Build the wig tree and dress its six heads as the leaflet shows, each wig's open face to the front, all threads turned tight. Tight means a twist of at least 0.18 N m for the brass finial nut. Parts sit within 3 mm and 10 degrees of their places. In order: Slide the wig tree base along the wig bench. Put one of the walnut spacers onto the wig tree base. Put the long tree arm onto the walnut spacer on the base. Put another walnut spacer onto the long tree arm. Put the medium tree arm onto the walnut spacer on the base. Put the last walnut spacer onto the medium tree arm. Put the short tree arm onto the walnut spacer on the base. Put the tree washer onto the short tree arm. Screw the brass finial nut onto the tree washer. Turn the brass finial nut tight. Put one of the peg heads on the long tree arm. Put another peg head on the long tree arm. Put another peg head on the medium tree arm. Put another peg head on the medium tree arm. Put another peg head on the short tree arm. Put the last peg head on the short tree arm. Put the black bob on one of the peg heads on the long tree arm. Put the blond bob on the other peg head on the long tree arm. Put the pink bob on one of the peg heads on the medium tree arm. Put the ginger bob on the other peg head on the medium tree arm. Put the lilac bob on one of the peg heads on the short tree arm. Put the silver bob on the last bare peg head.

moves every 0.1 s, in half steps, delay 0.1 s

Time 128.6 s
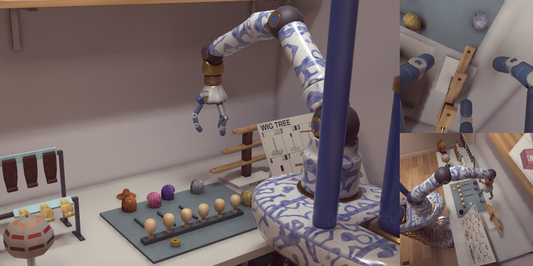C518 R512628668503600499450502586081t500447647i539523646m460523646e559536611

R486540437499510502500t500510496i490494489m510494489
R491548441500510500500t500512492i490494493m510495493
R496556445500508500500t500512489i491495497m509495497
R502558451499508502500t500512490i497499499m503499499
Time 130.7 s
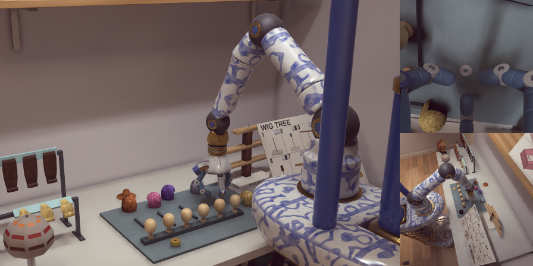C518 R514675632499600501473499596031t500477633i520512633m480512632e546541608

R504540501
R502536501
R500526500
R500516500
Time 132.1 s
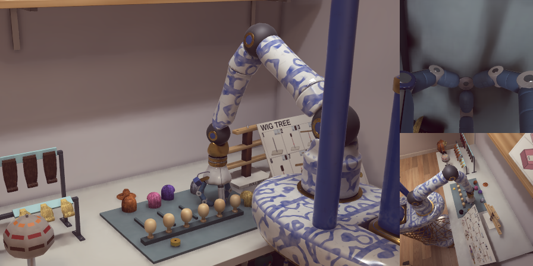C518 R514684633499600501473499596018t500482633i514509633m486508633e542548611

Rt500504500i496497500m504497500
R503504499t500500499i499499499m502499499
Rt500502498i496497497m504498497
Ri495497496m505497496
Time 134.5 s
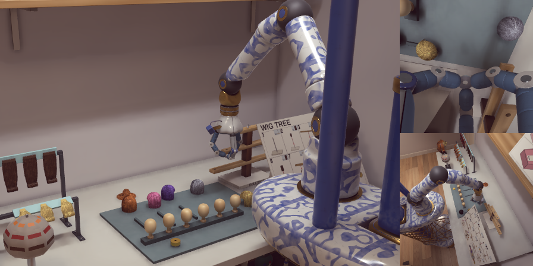C518 R524646655499600501471499596014t500484632i513507632m488507632e565530608

R533420575
R537428581500498500500
R541438589
R542452591
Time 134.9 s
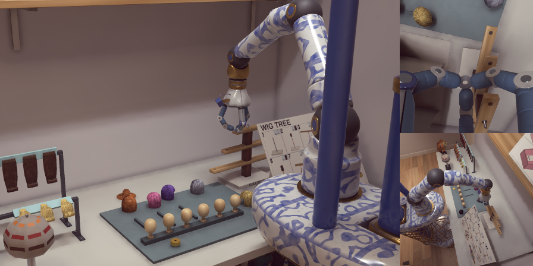C518 R531630668499600501471499596014t500484632i513507632m488507632e571530609

R540482591501498498500
R538510585
R532526568
R521524545
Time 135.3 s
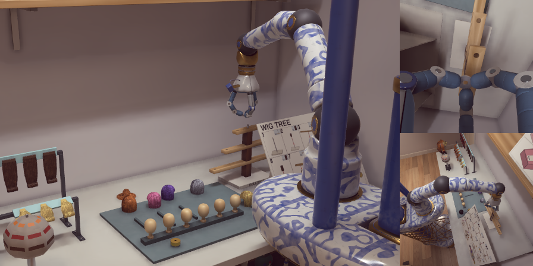C518 R540623690499600501469499595014t500484632i513507632m488507632e572540617

R509514521
R502506507
hold
hold
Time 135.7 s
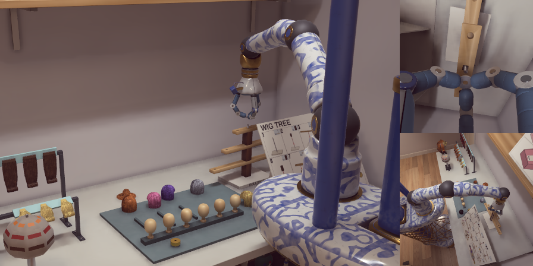C518 R543626696500600501469499595014t500484632i513507632m488507632e572546621

R500512500
R500524500
R500528500
R500524500
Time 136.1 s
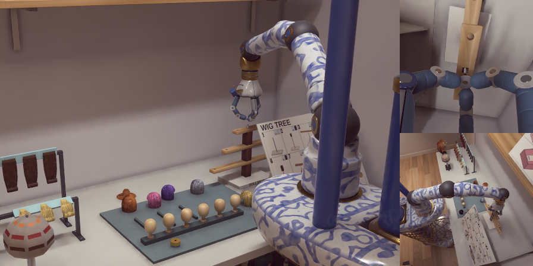C518 R543629696500600501469499595014t500484632i513507632m488507632e572547622

R500518500
R500514500
R500514500e509508505
R500514500e509508505
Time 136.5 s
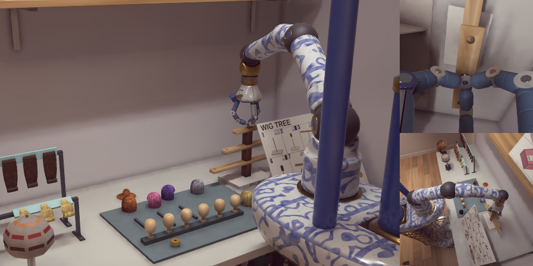C518 R543633696500600501469499595014t500484632i513507632m488507632e572549623

R500510500e503504503
Re500502500
R501500498
hold
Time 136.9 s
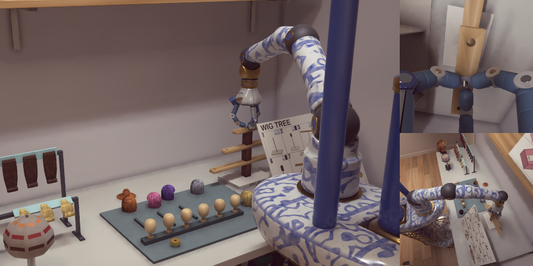C518 R543635696500600501469499595014t500484632i513507632m488507632e573550623

hold
Ri496498498m503498498
Rt500501499i499499499m501499499
Rt500499500i501500500m499500500
Rt500498500i501501500m499501500
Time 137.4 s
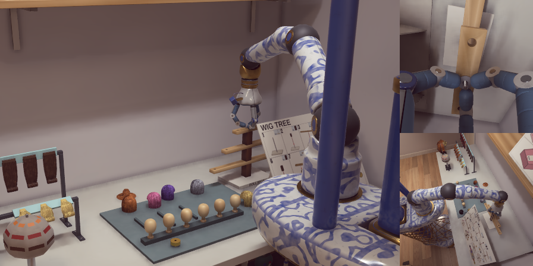C518 R543635696500600501469499595014t500484632i513507633m488507632e573550623

Rt500497500i502501500m498501500
Rt500494500i506504500m494504500
Rt500496500m494504500
hold
hold
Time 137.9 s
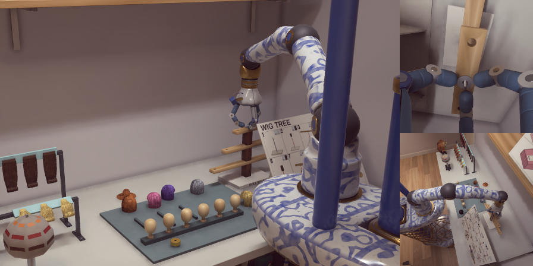C518 R543635696500600501469499595025t500478632i517510632m483509632e573550623

hold
hold
hold
R500486500
R500470500
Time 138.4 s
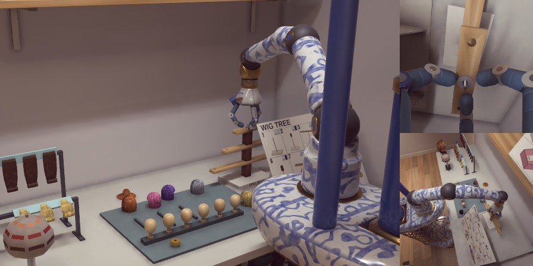C518 R543635696500600501469499595028t500478632i519511632m481511632e573550623

R500458500
R500454500
R500460500
R500470500
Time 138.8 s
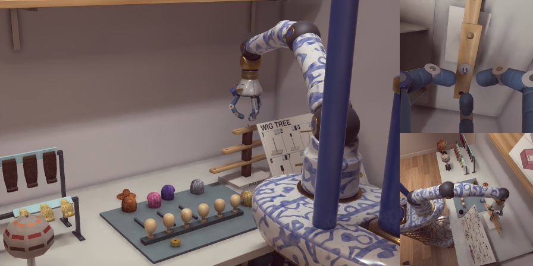C518 R543626696500600501469499595028t500478632i519511632m481511632e573547622

R500484500
hold
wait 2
Rt500498502i502501502m498501502
Rt500486511i513507511m487507511
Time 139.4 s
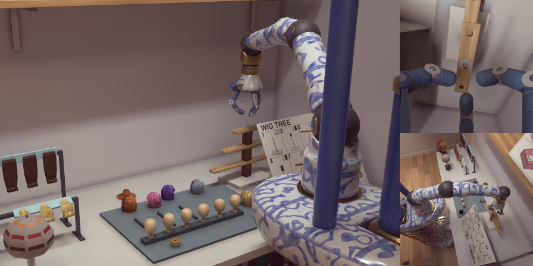C518 R543623696500600501469499595028t500478632i519511633m481511633e573546621

Rt500466516i532518516m468518516
Rt500451512i545526512m455526512
Rt500455504i540523504m460523504
hold
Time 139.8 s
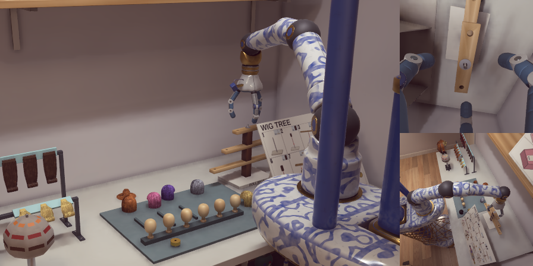C518 R543624696500600501469499595091t500447648i546526649m454526649e573546621

Rt500487498
hold
hold
R488492482500498500500t500509500i496498500m504498500
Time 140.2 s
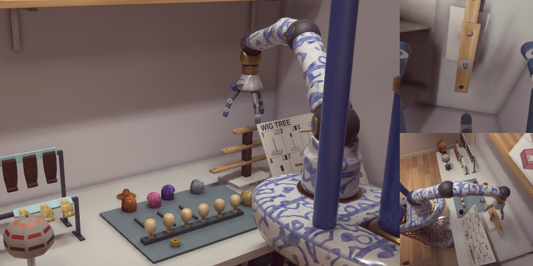C518 R543624696500600501469499595142t500418647i570540647m430540647e573546621

R474482462500496500500t500513500i491495500m509495500
R459470439500494500500i491495499m509495499
R446462423500494500500t500508499i492495499m508495499
R439458414498492499500t500506499i492495499m509495499
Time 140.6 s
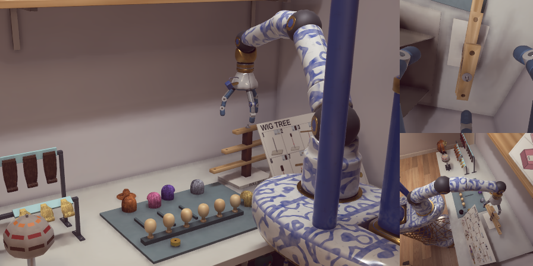C518 R538620689500600502467498594127t500430647i562536647m438536647e572539616

R433458412497492501500t500505500i490494500m510494500
R433460414497492501500t500505500i490494500m510494500
R431460413498490499500t500506500i489494500m511494500
R429464412498490499500t500507500i490494500m510494500
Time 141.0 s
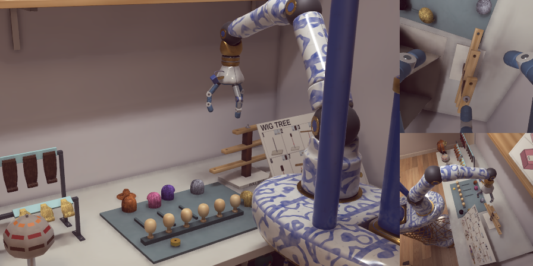C518 R523611668499600501460499592104t500437647i551529647m450529647e569527605

R429470411498490499500t500508500i490494500m510494500
R431480407498490499500t500508500i489494500m511494500
R433490401500488500500t500508500i489494500m510494500e487478463
R438502401499488502500t500508500i489494500m511494500
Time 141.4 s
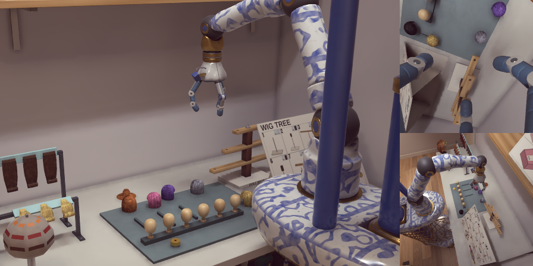C518 R507605647500600501453499588079t500447647i539522647m462522647e564520594

R444514401497490501500t500509500i489494500m511494500
R448530401498490499500t500512500i490494500m511494500
R455542401500488500500t500512500i495497500m505497500
R460554403500488500500t500512500i496498500m504498500
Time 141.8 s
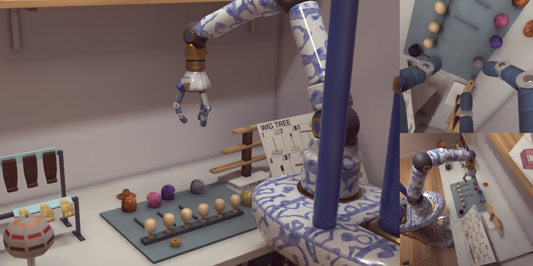C518 R496610626500600501446499584052t500459647i526515647m474515647e561517587

R465562407500490500500t500512500m502499500
R472572412497490501500t500502500i495497499m505497499
R477578414497490501500t500503498i492495497m508495497
R482582418499490502500t500503500i499500500m500499500
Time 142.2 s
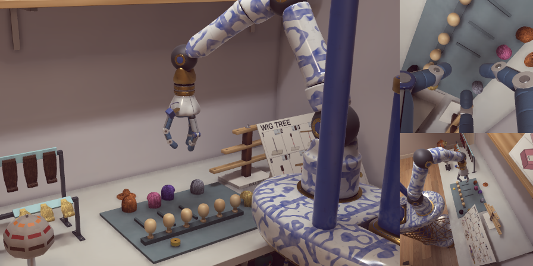C518 R489624606500600501440499580040t500469647i523513646m478513646e555517584

R485584421500490500500t500505499i498499499m502499499
R489590423500492500500t500506499i497498499m503498499
R492592426500492500500t500501501i503502501m497502501e444532502
R495592429499492502500
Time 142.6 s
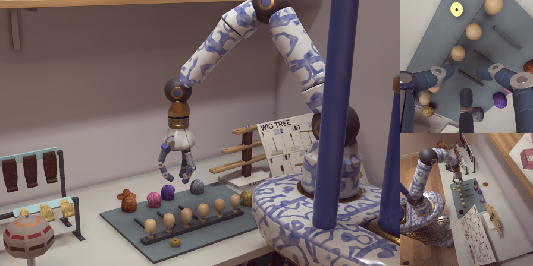C518 R486643589500600501434499576030t500474645i519511645m481511645e544522584

R497594430499492502500
R499588435500492500500i502501501
R501578442500492500500
R501560460
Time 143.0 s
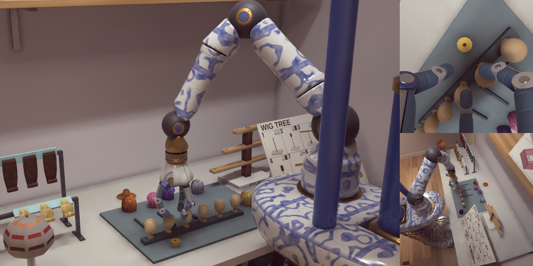C518 R485663575500600501430500571038t500473647i523514647m477513646e530531581

R500542472501496503500
R499520485
hold
hold
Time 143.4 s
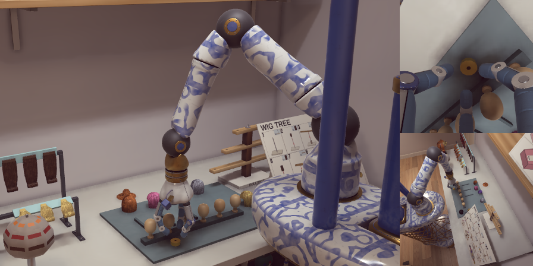C518 R485671570499600501428499570038t500473647i523514647m477513647e522536576

hold
R500500500
hold
R500510500
R496526500498502499500
R495538502
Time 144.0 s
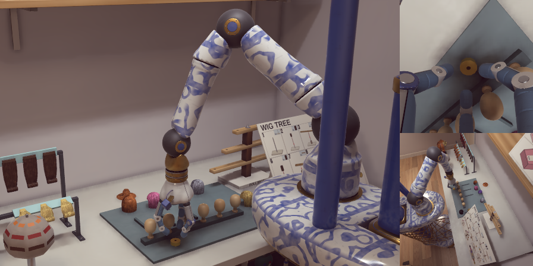C518 R485671570499600501428498570038t500473647i523514647m477513647e522537576

R497540501
R500528500
R500512500
hold
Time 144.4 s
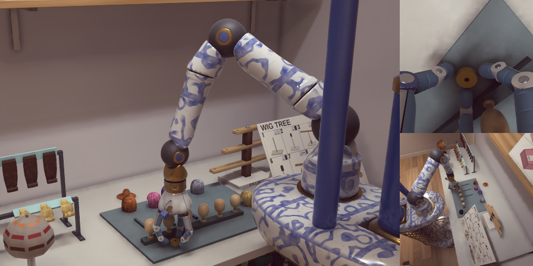C518 R484679570500600500429499570038t500473647i523514647m477513647e517542577

hold
Rt500506500i495497500m504498500
hold
Rt500506500i495497500m504498500
Rt500506500i495497500m504498500
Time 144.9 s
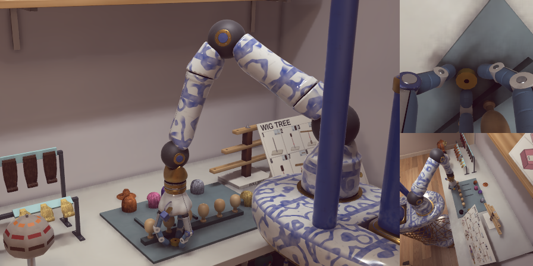C518 R484679570499600501429499570032t500477647i520512647m479512647e517543576

Rt500506500i495497500m504498500
Rt500506499i495497499m504498500
Rt500503498i497498498m502499499
Rt500506497i493495496m507496497
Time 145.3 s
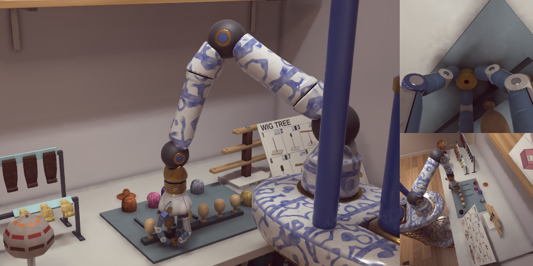C518 R484679570499600501429499570024t500482648i517510648m482511647e517543576

Rt500509496i489493494m511493494
Rt500509496i488492494m511493494
R500490500t500509496
R500472500t500508497i490494495m509495496
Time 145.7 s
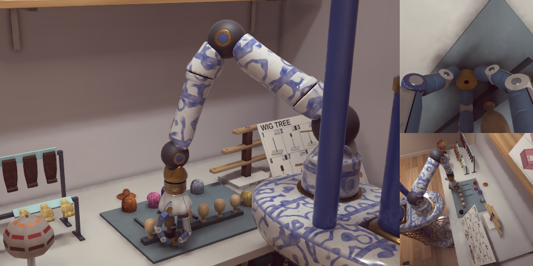C518 R484679570499600501429499570022t500482647i516510647m483510646e517543576

R500460500t500506497i492495496m507496497
R502458501
R500470500
R500486500t500508497i491494496m508495496
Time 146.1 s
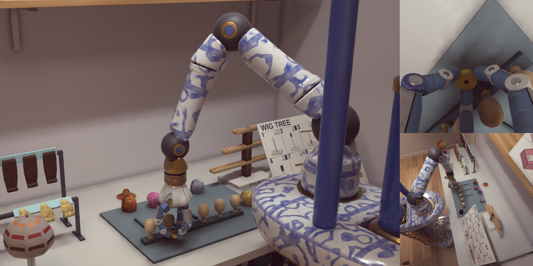C518 R484672570499600501429499570023t500482647i516510647m482510646e521537577

Ri490493495m509495495
Rt500509496i489493494m511494495
hold
R503490503500498500500m510494495
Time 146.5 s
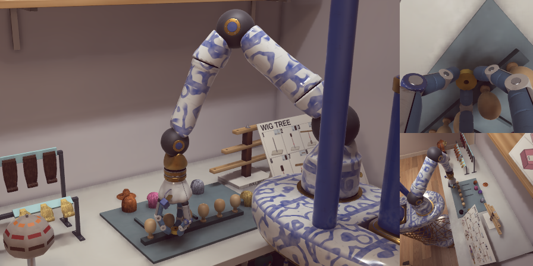C518 R484670570499600501429499570022t500482647i516510647m483510646e522536577

R506470511500494500500t500509496
R514454529500486500500e544472530
R525446552500478500500
R533446571500470500500
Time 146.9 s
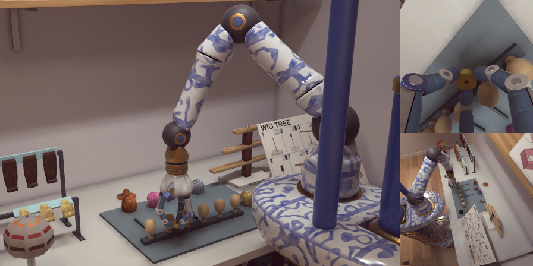C518 R485666572499600501427499568022t500482647i516510646m482510646e527533580

R537454581500466500500
R539464583500464500500
R540468586500464500500
R540470586501464498500
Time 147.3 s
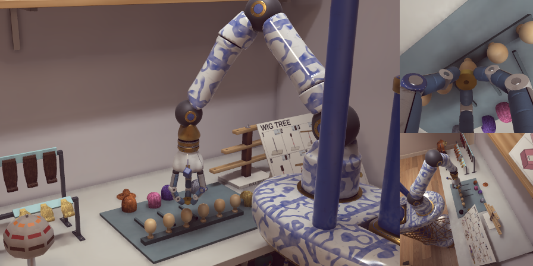C518 R493655589499600501412498547022t500482647i516510646m482510646e542527590

R540472586501462498500
R540474584500462500500
R540474584500464500500
R542472587500464500500e562506535
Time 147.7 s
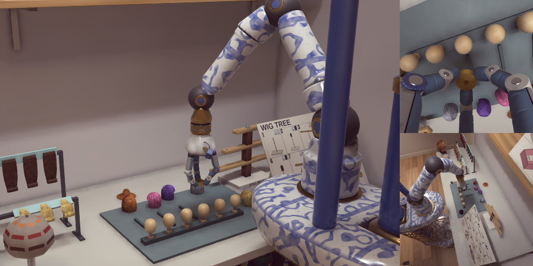C518 R501650606499600501403499524022t500482647i516510646m482510646e556526598

R540474586501464498500e558508533
R540474586501464498500
R540474584502462501500
R540474584502462501500
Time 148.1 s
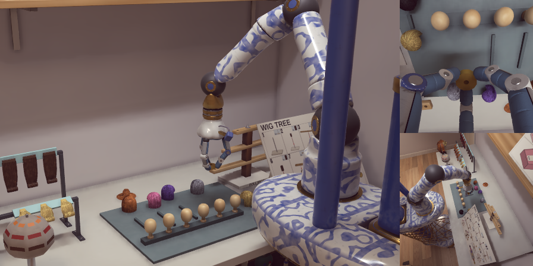C518 R510644624499600501400500498022t500482647i516510646m482510646e568527605

R540474586503464499500
R540474586501464498500
R542474587500462500500i490492495
R542474587502462501500
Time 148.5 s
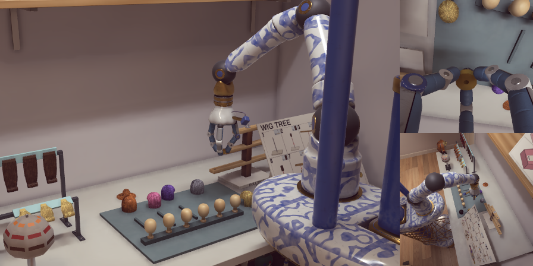C518 R519637645500600501406500467022t500482647i516510646m482510646e578530610

R540474584503464499500
R540474584503464499500e530534527
R540476586503464499500
R542474587502464501500
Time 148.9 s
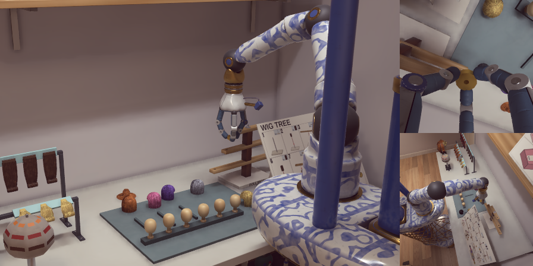C518 R528632664499600502418500443022t500482647i516509647m483510646e586537615

R540474586501462498500
R540476584501464498500
R537478581503468499500
R533484571503476499500
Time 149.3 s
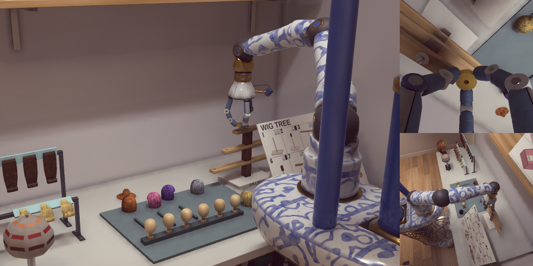C518 R537626682500600501437501423022t500482647i516509647m483510646e588545621

R525492552503484499500
R513498533
R506498513
hold
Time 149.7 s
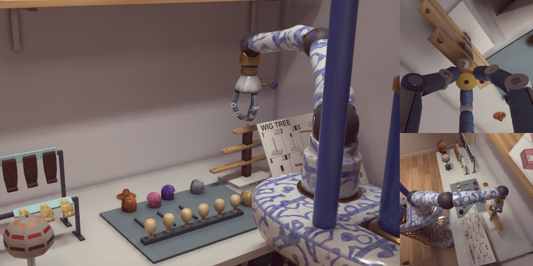C518 R542624694499600502447501415022t500482647i516509647m483510646e586552625

hold
R500500500
R502506501
R507518503497500501500
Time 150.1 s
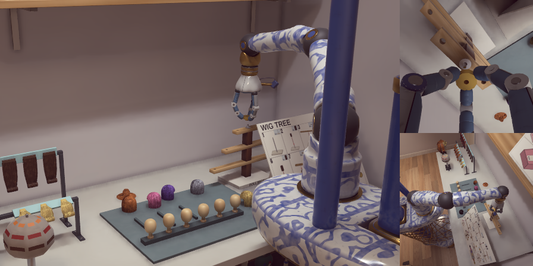C518 R542624695500600503447502415022t500482647i516509647m483510646e586552625

R507526503
R503522503
R500516500
R498514499
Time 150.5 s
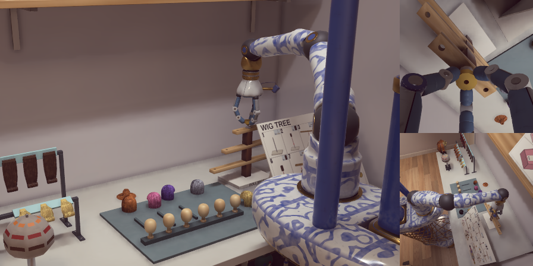C518 R544628695499600501447501415022t500482647i516509647m483510646e587554626

R498510499500524500500
R498504499500566500500i489494495
R498504499498596499500e492498499
R500504500498608499500m509493496
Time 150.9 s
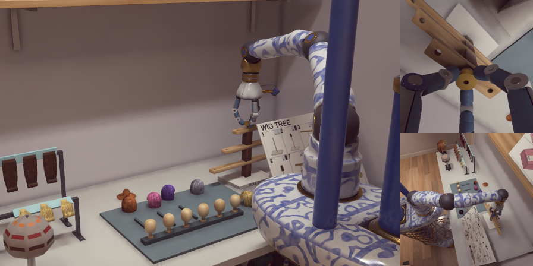C518 R543630695499600502436501423022t500482647i517509647m483510646e586554626

R500504500499610502500
R500502500500610500500
R500504500500610500500
R500504500500612500500
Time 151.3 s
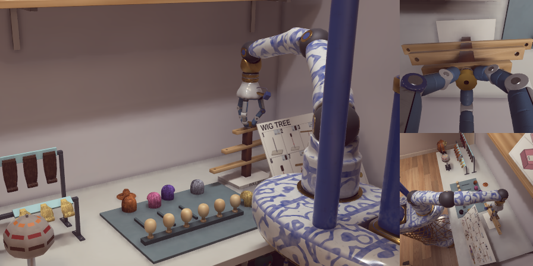C518 R543630695500600501400500500022t500482646i516509647m483510646e583552625

R500502500499610502500
R500502500499610502500
R500502500500608500500e488496498
R502502501500610500500
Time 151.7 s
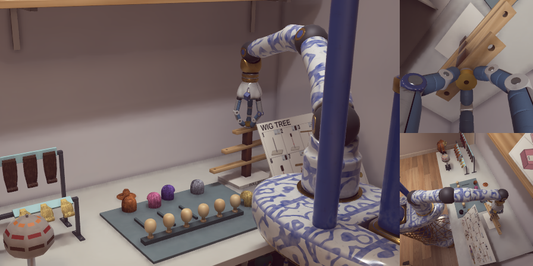C518 R543630695499600501431499572022t500482646i516509647m483510646e579549624

R502502501500610500500
R502502501500612500500
R502502501499612502500
R503502499499610502500i488494494m508492495
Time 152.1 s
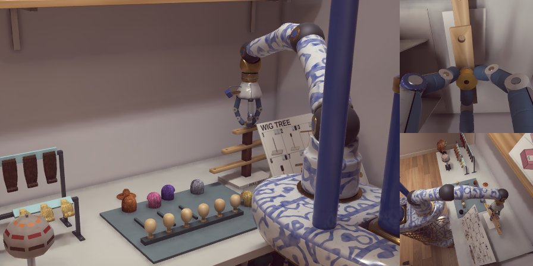C518 R543630695500600502504498600022t500482646i517509647m483510646e576548623

R503502499500610500500
R503502499498610499500
R503502499498608499500e486498497
R503502499500610500500
